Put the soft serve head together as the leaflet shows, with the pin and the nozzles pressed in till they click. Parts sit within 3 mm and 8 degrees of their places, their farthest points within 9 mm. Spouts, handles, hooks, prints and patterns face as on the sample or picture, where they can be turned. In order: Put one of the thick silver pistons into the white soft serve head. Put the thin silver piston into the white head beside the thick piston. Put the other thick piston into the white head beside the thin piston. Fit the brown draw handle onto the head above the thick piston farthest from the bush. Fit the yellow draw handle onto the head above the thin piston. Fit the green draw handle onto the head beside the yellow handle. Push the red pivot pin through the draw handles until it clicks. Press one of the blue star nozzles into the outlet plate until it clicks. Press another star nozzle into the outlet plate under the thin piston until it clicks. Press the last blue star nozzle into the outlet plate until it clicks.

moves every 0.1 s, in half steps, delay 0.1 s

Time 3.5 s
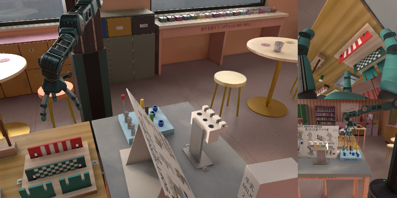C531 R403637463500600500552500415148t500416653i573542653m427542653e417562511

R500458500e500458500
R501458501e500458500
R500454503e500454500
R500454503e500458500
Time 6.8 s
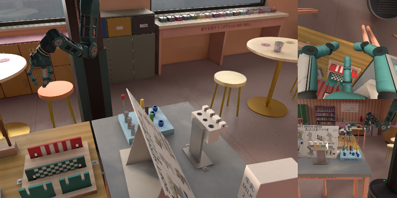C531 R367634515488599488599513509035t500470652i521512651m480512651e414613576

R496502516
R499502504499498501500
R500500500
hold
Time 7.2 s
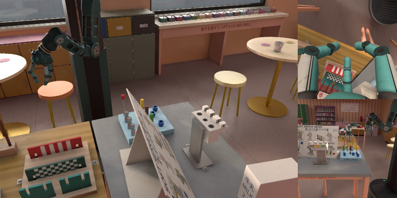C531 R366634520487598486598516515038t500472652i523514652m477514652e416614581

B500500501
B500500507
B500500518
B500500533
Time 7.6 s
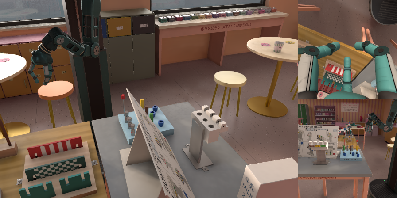C531 R366634520487598486597516516038t500473652i524514652m477514652e416614581

R503500500 B500500546
B501500558
R503500500 B501500567
B501500574
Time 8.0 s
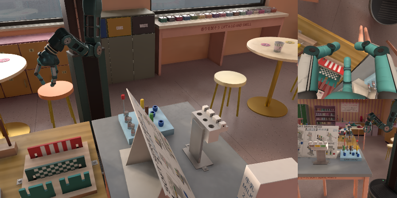C531 R378634515488598484595516527038t500473652i524514652m477514652e420614582

R502500499 B500500579
B500500581
B500500581
B501500577
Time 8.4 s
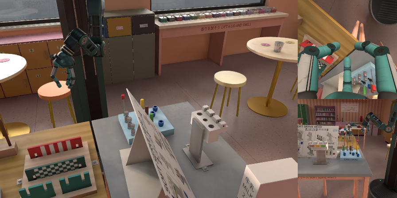C531 R400634509492598482587516547038t500473652i524514652m477514652e427614584

B501500572
B501500564
B500500554
B500500542
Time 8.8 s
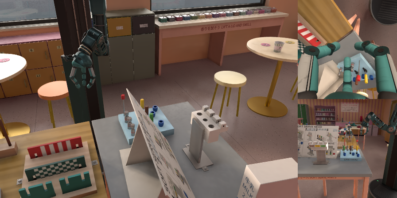C531 R422634509496598481575516564038t500473652i524514652m477514652e433614587

R498500500 B500500529
B500500516
R498500498 B503500504
R498500498 B512500496
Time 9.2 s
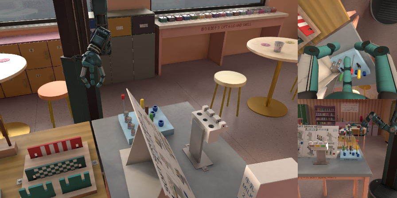C531 R432634510497598481569516571038t500473652i524514652m477514652e435614589

B525500490
B537500486
B548499483
B557499481
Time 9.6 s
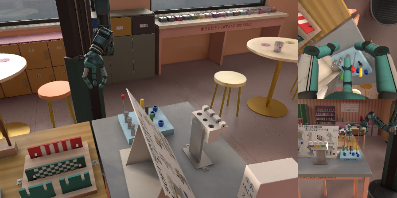C531 R436633507498598481570515570038t500473652i524514652m477514652e442614585

B564499479
B568499478
B569498476
B569498477
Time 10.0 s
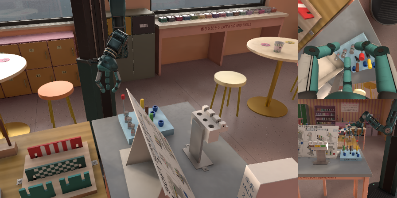C531 R454634495496598481574516565038t500473652i524514652m477514652e464614574

B565499479
B559499483
B552499483
B542499486
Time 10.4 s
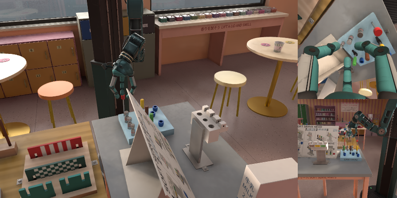C531 R472634482495598481578516561038t500473652i524514652m477514652e486614560

B530500490
B518500495
hold
hold
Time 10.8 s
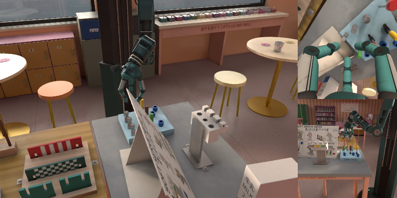C531 R481634475494598482580516558038t500473652i524514652m477514652e497614553

hold
hold
hold
hold
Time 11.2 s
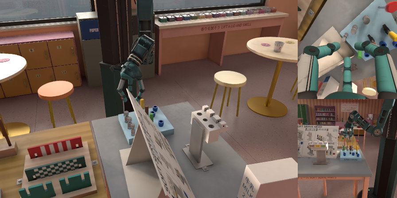C531 R479633476494598481580516558038t500473652i524514652m477514652e497614553

E495501
E476504
E446509
E410514
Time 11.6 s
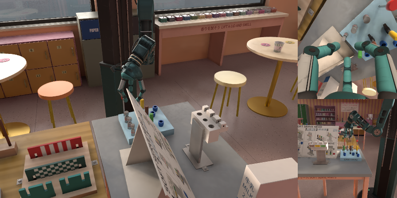C531 R480634475494598481580516558038t500473652i524514652m477514652e497614553

E380519
E360523
E354524
E363522
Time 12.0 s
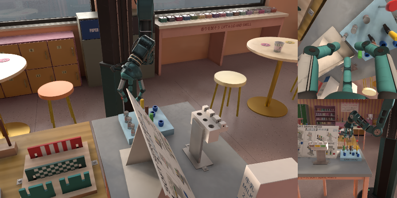C531 R480634475494598481580516558038t500473652i524514652m477514652e497614553

E386518
E421513
hold
hold
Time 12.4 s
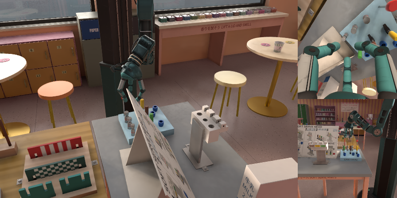C531 R480634475494598481580516558038t500473652i524514652m477514652e497614553

hold
hold
hold
hold
hold
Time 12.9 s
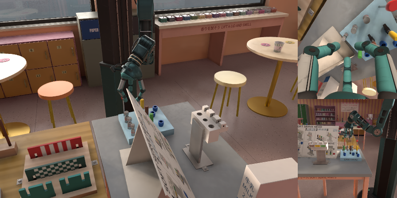C531 R480634475494598481580516558038t500473652i524514652m477514652e497614553

R500510510500504500500
R498524520500510500500
R492544537500518500500
R487560552500524500500
R481568561500526500500
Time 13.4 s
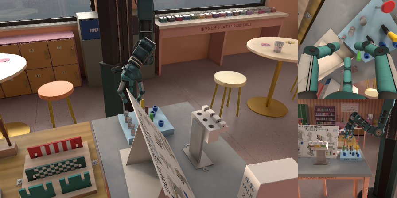C531 R479638479493598482583516553038t500473652i524514652m477514652e497615557

R475564558500526500500
R476546544500520500500
R482530527500514500500
R490514510
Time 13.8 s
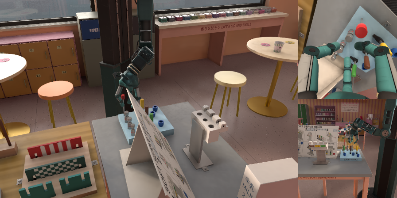C531 R475651490490598483591515538038t500473652i524514652m477514652e497616570

R497506503
hold
hold
R498508498
